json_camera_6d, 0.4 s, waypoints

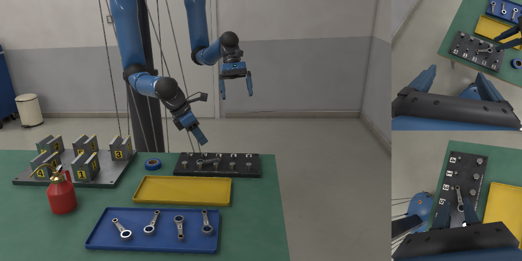R 20 28 1147, 51 73 45, 24 38 -89, 31. L 161 -141 1266, 13 98 -17, -99 12 -2, 94. Base. Camera 597, -6 -92 -40
{"right": {"position": [0.020, 0.028, 1.147], "rotation": [0.823, -0.568, -0.016, 0.244, 0.380, -0.892], "gripper": 0.031}, "left": {"position": [0.161, -0.141, 1.266], "rotation": [0.001, -0.176, -0.984, -0.992, 0.125, -0.023], "gripper": 0.094}, "base": [0.000, 0.000, 0.000]}

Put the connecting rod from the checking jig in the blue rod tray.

{"right": {"position": [0.026, 0.031, 1.150], "rotation": [0.802, -0.598, -0.003, 0.269, 0.365, -0.891], "gripper": 0.031}, "left": {"position": [0.161, -0.141, 1.266], "rotation": [0.001, -0.176, -0.984, -0.992, 0.125, -0.024], "gripper": 0.094}, "base": [0.000, 0.000, 0.000]}
